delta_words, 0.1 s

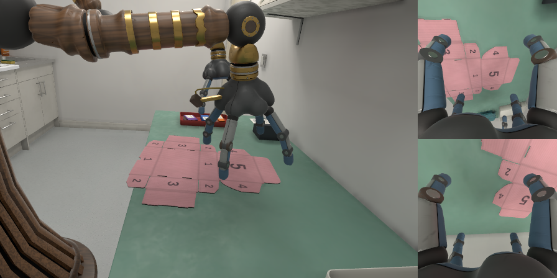R 111 235 574, 17 97 16, 50 -22 84, 195, tips 0 -110 179, 109 0 179, 0 109 179, -109 0 179. L 71 228 963, 16 97 -16, 69 0 72, 195, tips 0 110 179, 110 0 179, 0 -110 179, -110 0 179. Base. Camera 1266, 3 36 93, 100 -9 0

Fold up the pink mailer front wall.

R left 9 down 13 away 23 tipaway 1 cw 4 L right 0 B500500500
